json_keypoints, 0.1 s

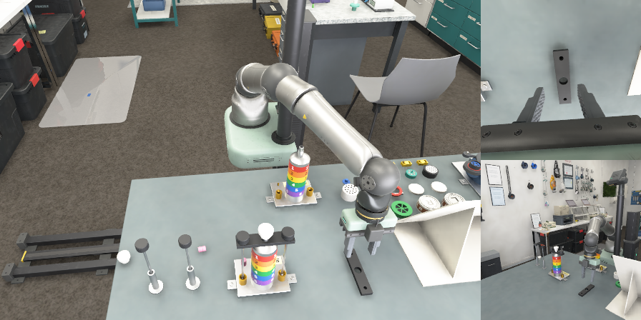R -144 693 76, 0 13 -99, -100 -1 0, 50. Camera 188 1133 789, -7 -74 -66, -100 10 0
{"arm": {"points": [-144.4, 677.1, 195.3, -109.5, 693.1, 76.4, -179.3, 692.3, 76.2]}}

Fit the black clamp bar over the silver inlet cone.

{"arm": {"points": [-148.7, 688.5, 176.1, -114.0, 705.9, 57.3, -183.8, 704.9, 57.3]}}
